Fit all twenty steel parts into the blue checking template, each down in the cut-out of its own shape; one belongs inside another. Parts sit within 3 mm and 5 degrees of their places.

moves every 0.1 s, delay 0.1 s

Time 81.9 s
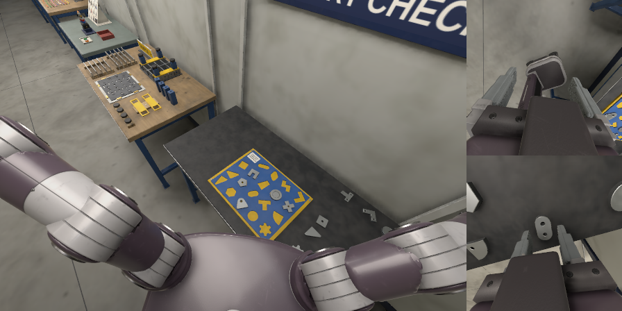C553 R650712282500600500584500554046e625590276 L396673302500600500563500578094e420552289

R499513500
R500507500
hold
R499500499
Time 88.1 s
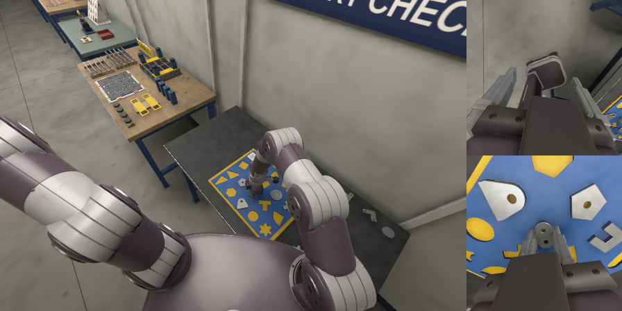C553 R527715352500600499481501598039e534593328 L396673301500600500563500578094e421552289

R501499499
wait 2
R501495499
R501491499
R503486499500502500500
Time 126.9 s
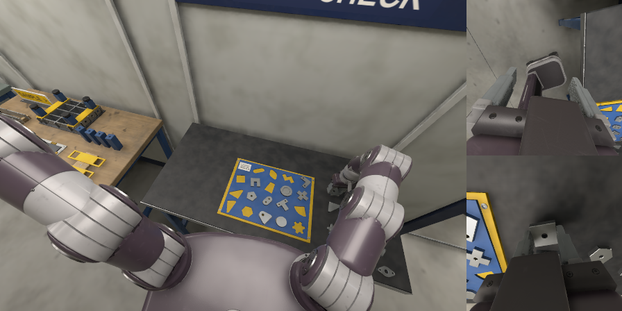C553 R627711354501600500600499492042e601601319 L396672301500600500563500578094e420551288

R459480506500499501500
R443486510
R434492512
R430495513500499500500
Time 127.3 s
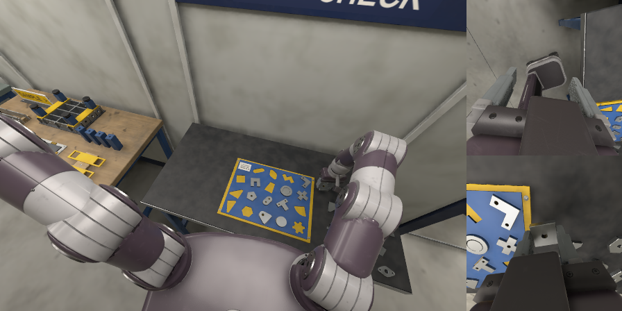C553 R608704358501600500600499492042e591590322 L396672301500600500563500578094e420551289

R429496512500499501500
R428497511
R429498512500499501500
R429499513
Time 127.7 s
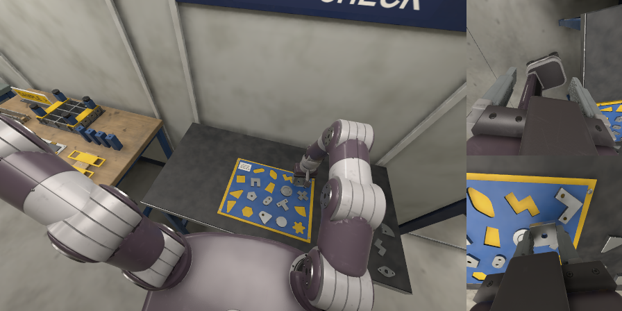C553 R579703362501600500600499493042e573586328 L396672301500600500563500578094e420551288

R429500512500499501500
R429500512
R429501513500499502500
R429502513
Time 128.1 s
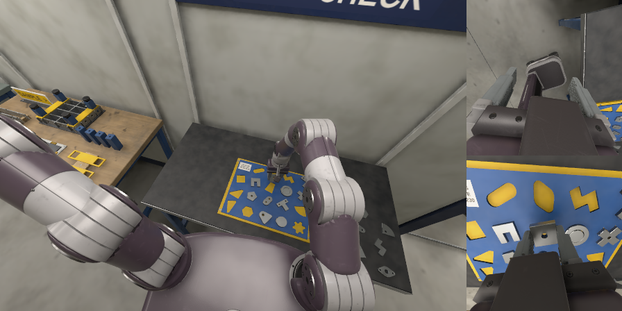C553 R549703368501600500600499495042e553587330 L396672301500600500563500578094e421551288

R430503512500498501500
R435503511
R442503510501499501500
R460502506
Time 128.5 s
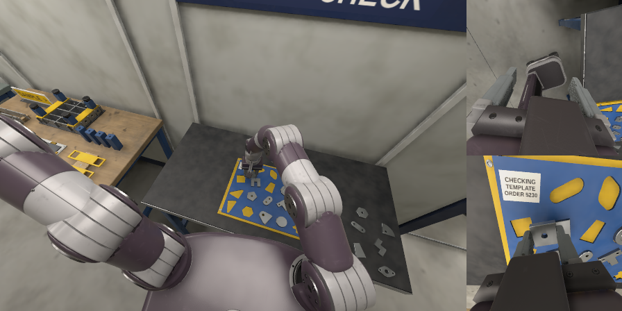C553 R521705373501600499600499496042e535593330 L396672301500600500563500578094e421551288

R478501503
R491500501
hold
hold
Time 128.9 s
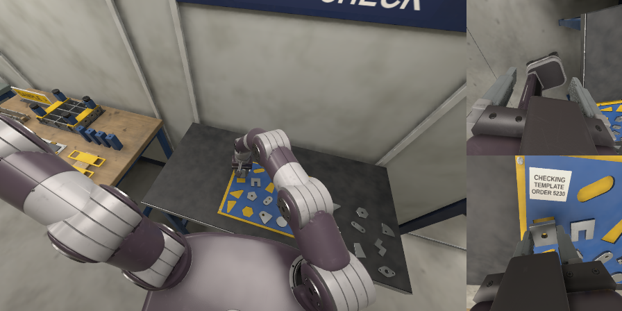C553 R512706374500600500600500497042e528597329 L397672301500600500563500578094e421551288

hold
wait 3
R502498499
hold
hold
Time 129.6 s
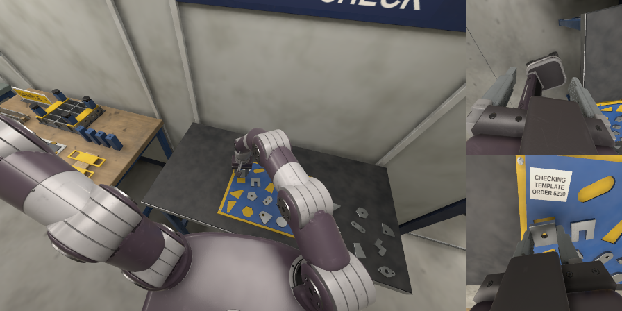C553 R512706374500600500600500497042e528597329 L396672301500600500563500578094e421551288

hold
R501505495
R501512492
R501515493
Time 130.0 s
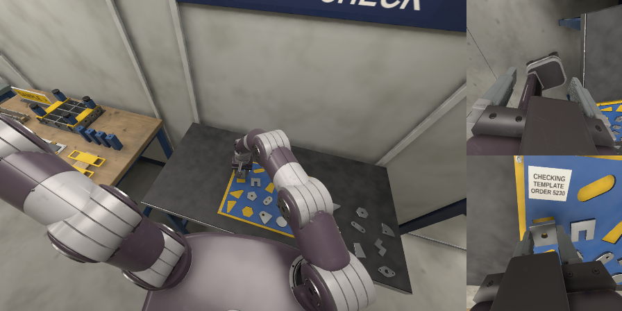C553 R512707373500600500600500497042e528597330 L396672301500600500563500578094e421551288

R501513496
R500508499
R500505499
R501503499
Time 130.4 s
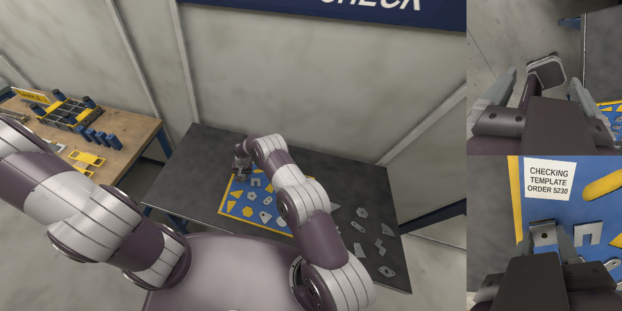C553 R512713372500600500600500497042e528602330 L396672301500600500563500578094e421551288

R501503499
R501502499
hold
hold
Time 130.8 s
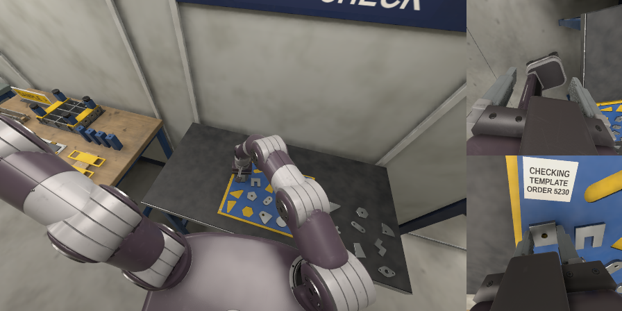C553 R512714372500600500600500497042e527603330 L396672301500600500563500578094e421551288

hold
R501499499500500500510
hold
hold
hold
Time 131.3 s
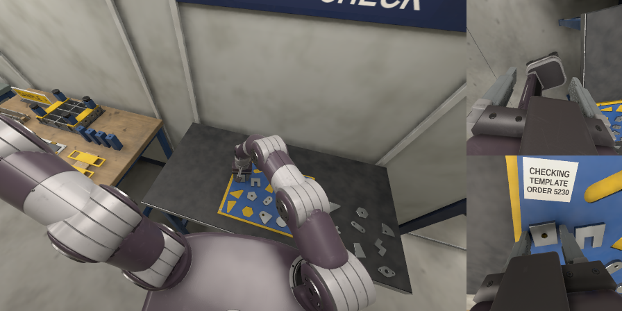C553 R512714372500600500600500497052e528604330 L396672301500600500563500578094e421551288

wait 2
R500496499
R501491499
R503486498
R508483496
R524483492500499500500
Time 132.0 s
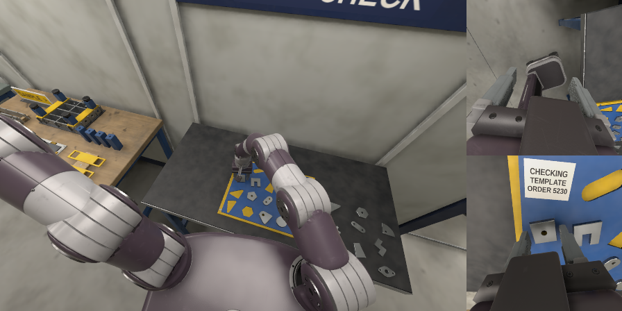C553 R513711372500600500600500497052e528601330 L396672301500600500563500578094e421551288

R542485487500498500510
R557490482500497500500
R566494479500497500500
R570497477499497499500
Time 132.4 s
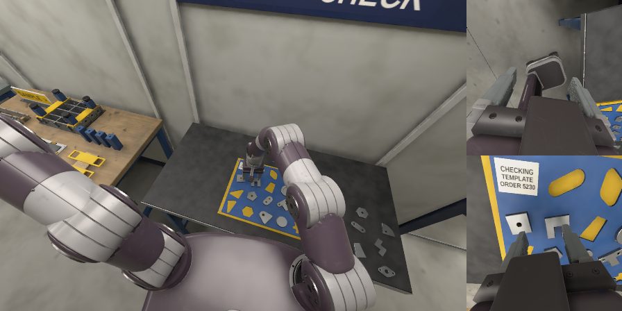C553 R528705368500600501600500499062e537590330 L397672301500600500563500578094e421551288

R570498477499497499500
R570498477500497499500
R570498477500497499500
R571499476500497499500
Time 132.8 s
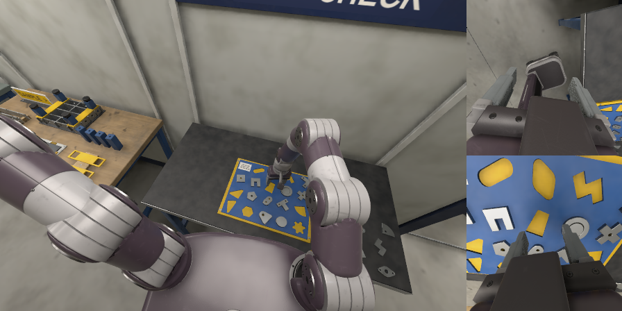C553 R557704359499600500600501504062e556584329 L396672301500600500563500578094e421551288

R571500477500497499500
R571501477499497499500e550500489 Le501500500
R571501477499497499500
R571502477500497499500
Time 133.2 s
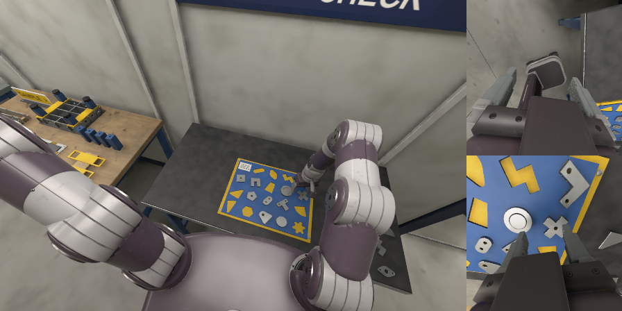C553 R586705350499600500600501508062e578583324 L396673301500600500563500578094e421552289

R570502476500497499500
R571502476500497498500
R571503477499496498500
R571503477499496499500
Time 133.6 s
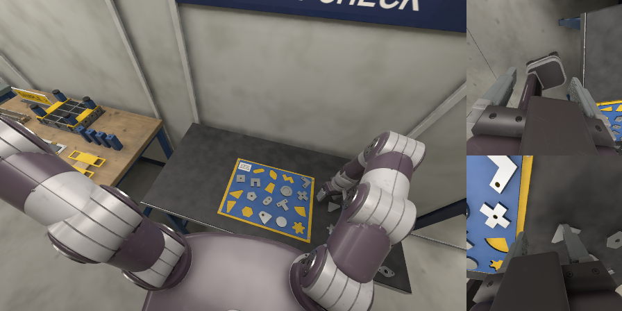C553 R615706341499600501599501513062e597586316 L396673301500600500563500578094e420552288

R569504477500497499500
R565504479500497499500
R558503481
R541502486500498498500
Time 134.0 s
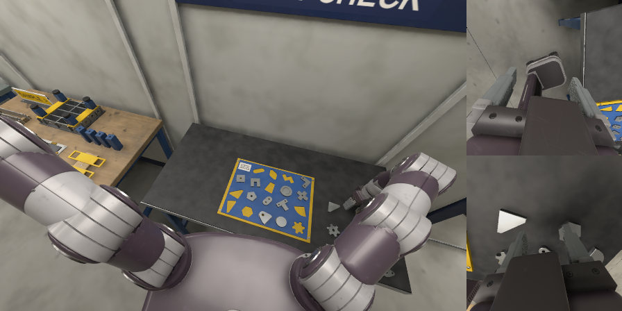C553 R643708333499600500598501518062e612594306 L396673301500600500563500578094e420552289

R522501492
R509500497
hold
R500499499
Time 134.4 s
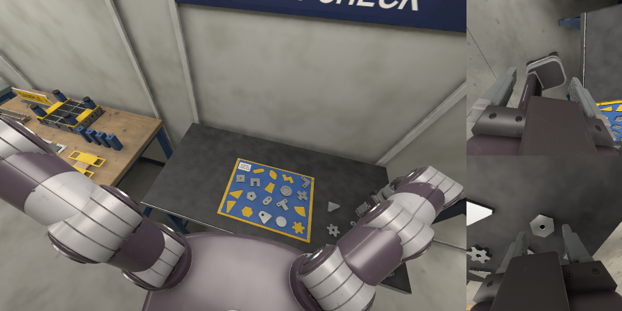C553 R655708329500600500598500520062e617600302 L396673301500600500563500578094e420552289

hold
hold
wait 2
R499499500
hold
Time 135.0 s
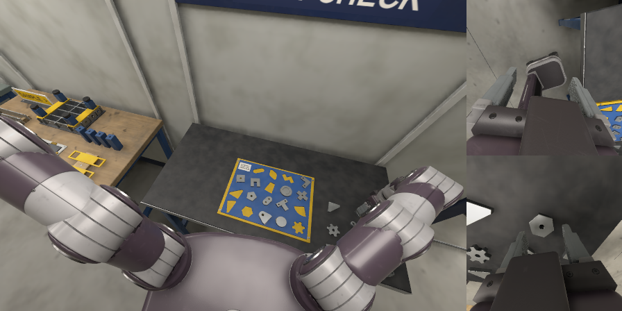C553 R655708329500600500598500520062e617600302 L396673301500600500563500578094e420552289

hold
hold
R498505499
R496512498
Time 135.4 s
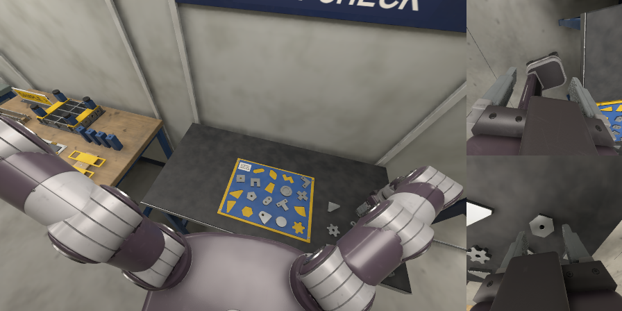C553 R655709329500600500598500520062e617600302 L396673301500600500563500578094e420552289

R497516498
R498516499
R498513499
R499507499
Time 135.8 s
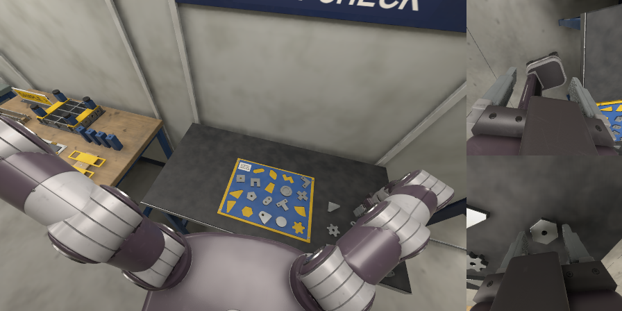C553 R654716329500600500598500520062e617605303 L396673301500600500563500578094e420552289

R500502499
hold
hold
R499499500500500500474
hold
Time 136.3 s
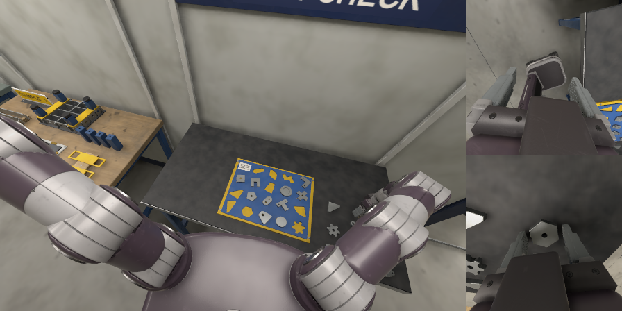C553 R654717329500600500598500520062e617607303 L396673301500600500563500578094e420552289

R500499499
hold
hold
hold
R500494499
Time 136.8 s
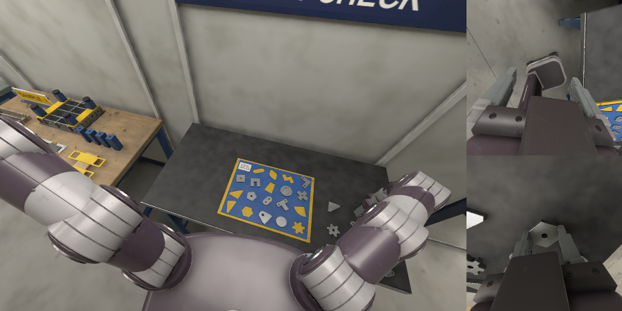C553 R654717329500600500598500520046e617607303 L396673301500600500563500578094e420552289

R499488499
R497481500
R491477500
R475477500
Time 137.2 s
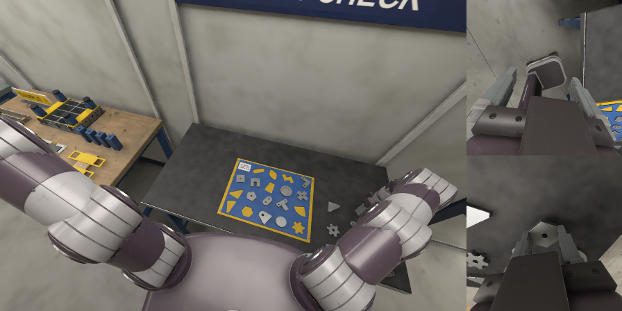C553 R653712329500600500598500520046e617602303 L396673301500600500563500578094e420552289

R457480500
R441486500
R431492501500499501500
R426495501
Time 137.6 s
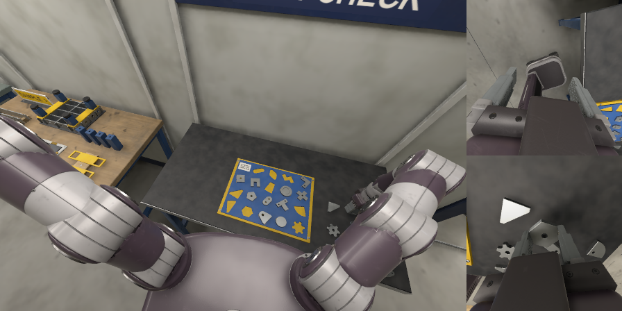C553 R634705329501600500598499520046e610588305 L396673301500600500563500578094e420552289

R426496501
R426497501
R427497501
R426498500500499501500
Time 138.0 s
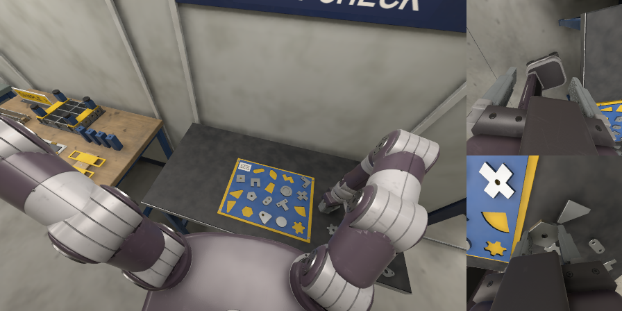C553 R603704330501600500598499520046e594580313 L396673301500600500563500578094e420552289

R426499500
R426500501
R426501501
R427501501
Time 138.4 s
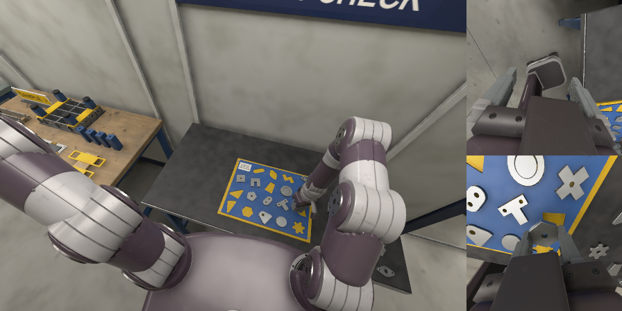C553 R573704330500600501598499521046e574577320 L396673301500600500563500578094e421552289

R427501503499499501500
R426500504
R427501503500499502500
R431501504
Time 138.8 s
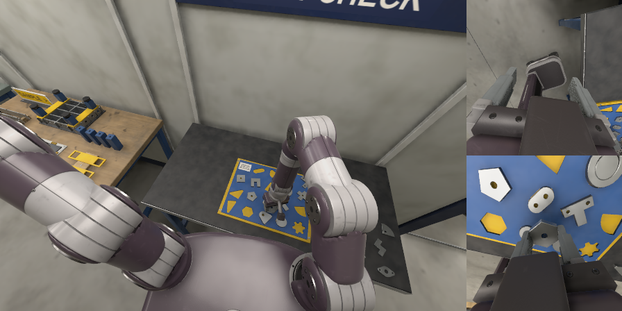C553 R542705329501600500598499522046e546578323 L396673301500600500563500578094e421552288

R439501504
R457500503e467503493 L501499499
R475499503e483501492
R490498502e493501494
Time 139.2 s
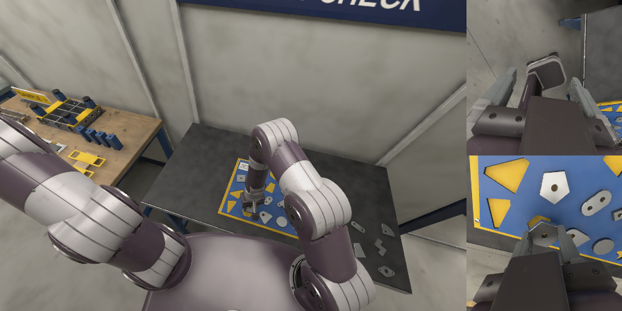C553 R521706330500600500597500522046e526579321 L397673301500600500563500578094e422551288

Re497501497
hold
hold
R501506496
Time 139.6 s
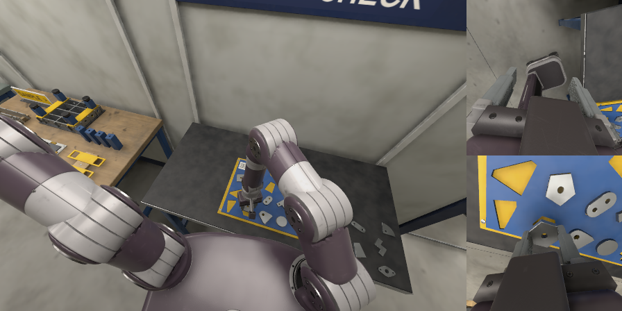C553 R519705330500600500597500522046e524579320 L396672301500600500563500578094e422551288

R502512493
R502514493
R501513496
R501510498
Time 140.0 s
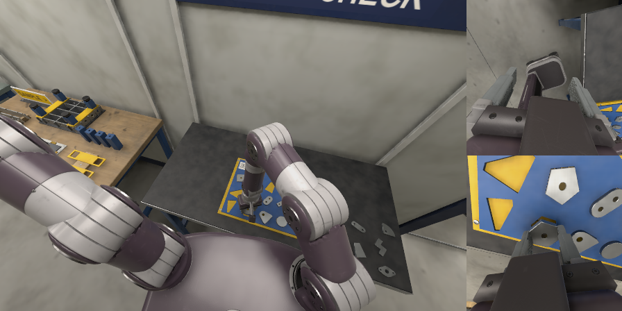C553 R520710328500600500597500522046e523583321 L396672301500600500563500578094e422551288

R501505499
R501503499
R501503499e497504505 Le501500500
R501502499e498502503 Le497499502
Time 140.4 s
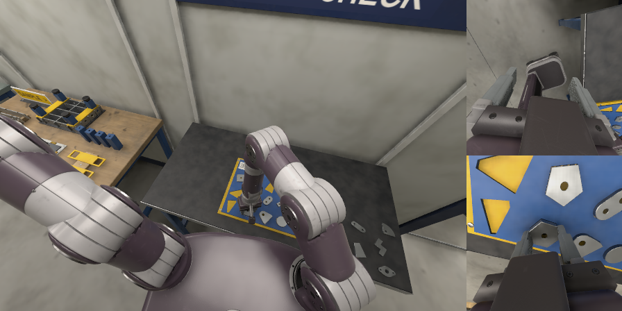C553 R520713328500600500597500522046e523586321 L396672301500600500563500578094e422551288

R501501499e499502502 Le497499502
hold
hold
hold
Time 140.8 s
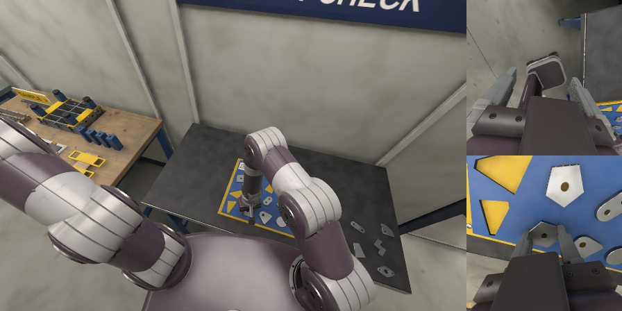C553 R520715328500600500597500522046e522588323 L396673301500600500563500578094e421552289

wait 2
R501499499
R501499498
hold
R501499499
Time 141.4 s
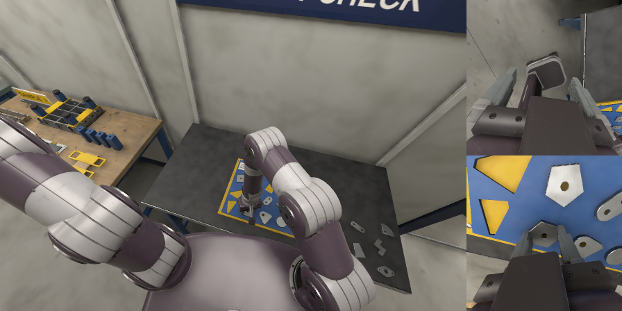C553 R520715328500600500597500522046e523588323 L396673301500600500563500578094e421552289

hold
hold
R501500499500500500510
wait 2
R501499499
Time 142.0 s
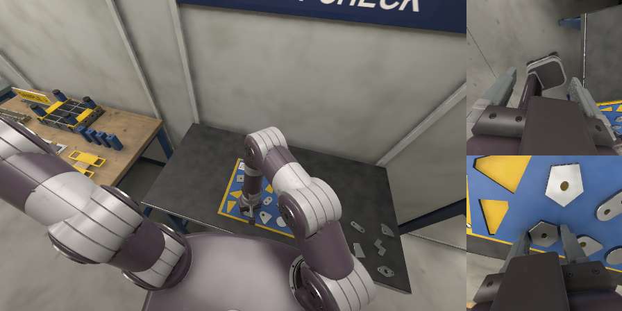C553 R520715328500600500597500522056e523589323 L396673301500600500563500578094e421552289

hold
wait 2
R501495499
R501491499
R503486498500499500500
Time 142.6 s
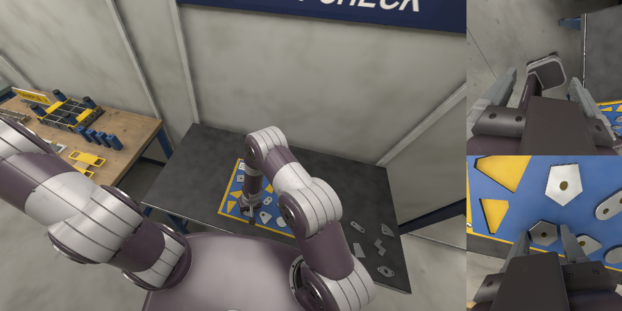C553 R520714328500600500597500522056e523588322 L396673301500600500563500578094e421552289

R507483497500498500500
R521484492500494500500
R537486487500488500516
R551491482500483500500
